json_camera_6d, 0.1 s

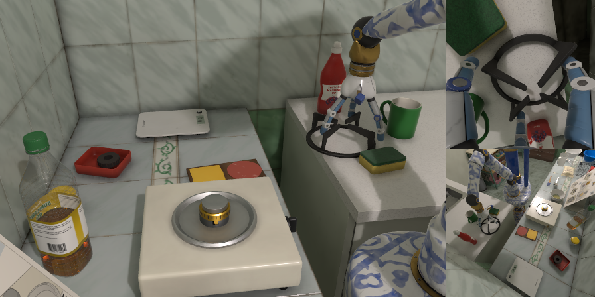R 346 -60 1092, 0 87 49, -71 -34 61, 142, tips 0 -82 147, 71 41 146, -71 41 146. Camera 552, -1 -87 -50
{"arm": {"position": [0.346, -0.060, 1.092], "rotation": [-0.702, 0.354, -0.617, -0.712, -0.345, 0.612], "gripper": 0.142, "thumb": [0.000, -0.082, 0.147], "index": [0.071, 0.041, 0.146], "middle": [-0.071, 0.041, 0.146]}}

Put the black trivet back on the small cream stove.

{"arm": {"position": [0.347, -0.060, 1.093], "rotation": [-0.702, 0.355, -0.617, -0.712, -0.345, 0.612], "gripper": 0.141, "thumb": [0.000, -0.076, 0.147], "index": [0.065, 0.038, 0.146], "middle": [-0.066, 0.038, 0.146]}}
